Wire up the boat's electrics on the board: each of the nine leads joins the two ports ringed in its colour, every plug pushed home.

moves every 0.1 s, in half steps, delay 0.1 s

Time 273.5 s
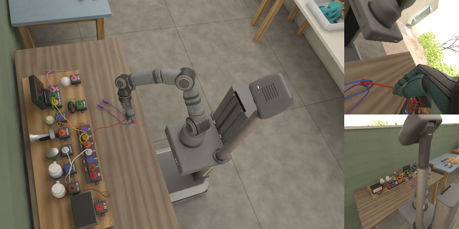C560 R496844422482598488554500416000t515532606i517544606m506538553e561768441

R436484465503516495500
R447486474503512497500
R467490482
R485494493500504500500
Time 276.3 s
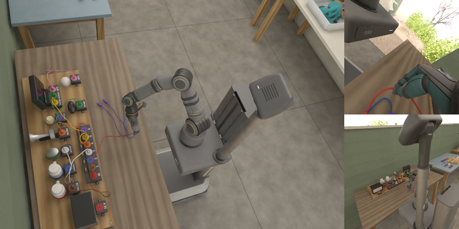C560 R513871415503600501526500403000t515532606i517544606m506538553e558770441

R501480494500502500500
R488452491500506498500
R480432487498512498500
R478422481499516496500
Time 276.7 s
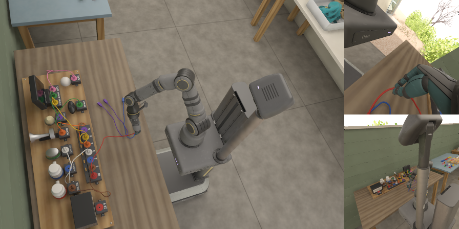C560 R512866414504600501524500403000t515532606i517544606m506538553e559768440

R478424470499518496500
R482434455501518494500
R484444443501518496500
R488458434499518496500
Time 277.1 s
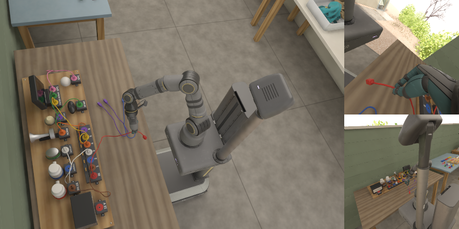C560 R509853408506600501512500401000t515532606i517544606m506538553e564763433

R491468432499516496500
R494476437
R493482447
R497490469500502500500
